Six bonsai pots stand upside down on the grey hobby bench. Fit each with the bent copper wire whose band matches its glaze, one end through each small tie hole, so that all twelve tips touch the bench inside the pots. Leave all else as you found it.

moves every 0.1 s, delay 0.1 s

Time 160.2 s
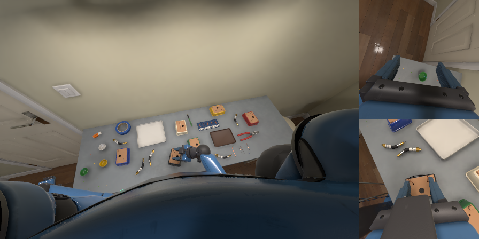C560 R495706304433573512518500598049e569645227 L338685253443582509472471592094e449651236 E489560

R501504500
R501508500
R500510500
R500512500
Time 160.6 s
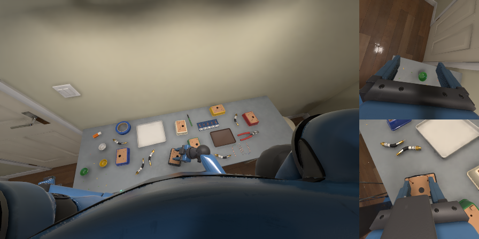C560 R495709304433573512518500598049e568645228 L338685253443582509472471592094e449651236 E489560

R500512500
R500510500
R500507500
R500504500
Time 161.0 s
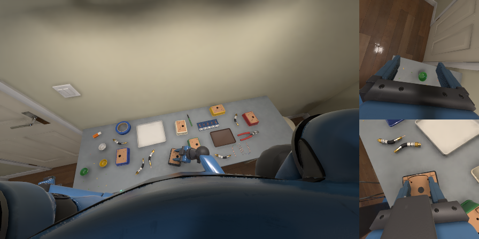C560 R495714304433573512518500598049e568645229 L338685253443582509472471592094e449651236 E489560

hold
R500500500500500500507
hold
hold
hold
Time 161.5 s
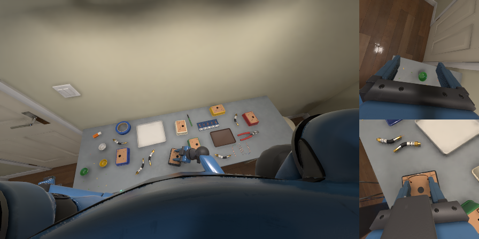C560 R495714304433573512518500598056e568645229 L338685253443582509472471592094e449651236 E489560

hold
hold
hold
R503493499
R506484499
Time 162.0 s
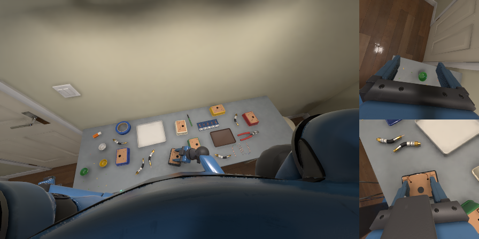C560 R495714304433573512518500598056e568645228 L338685253443582509472471592094e449651236 E489560

R510473499500501499500
R513467503500503498500
R511473525500507493500
R509484547500511488500
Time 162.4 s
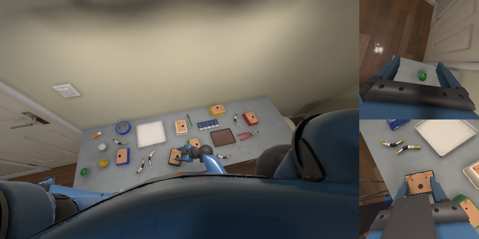C560 R500702306436575515522500598056e567645226 L338685253443582509472471592094e449651236 E489560

R510490559502514487500
R514492561504515486500
R522492558505515486500
R530491553507516487500
